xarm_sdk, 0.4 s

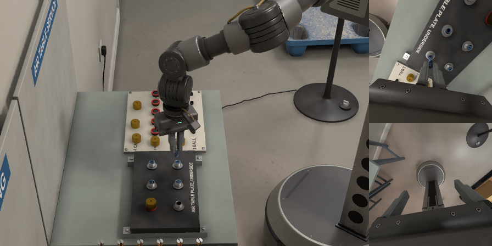R 310 -66 1236, 0 0 -100, 0 -100 0, 110. L 244 757 960, 0 0 -100, 52 85 0, 10. Camera -546 1775 2088, 47 -62 -63, -80 -60 1
right.set_servo_cartesian([309.9, -65.6, 1236.2, -180.0, 0.0, -0.1])
right.set_gripper_position(850)
left.set_servo_cartesian([244.5, 757.3, 959.9, -179.9, 0.1, 148.4])
left.set_gripper_position(79)

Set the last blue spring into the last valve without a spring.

right.set_servo_cartesian([309.9, -65.5, 1236.2, -180.0, 0.0, -0.1])
left.set_servo_cartesian([176.9, 839.2, 959.6, -180.0, -0.1, 148.5])
left.set_gripper_position(71)
